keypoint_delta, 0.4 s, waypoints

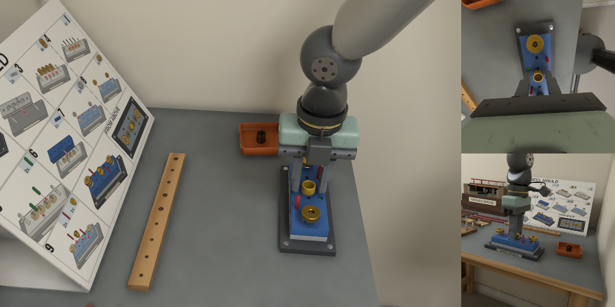R 127 470 485, 0 100 0, 100 0 -9, 32. Base. Camera 532, 0 64 77, 100 0 0

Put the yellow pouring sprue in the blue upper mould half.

R505437499462499504537499497 B500500500
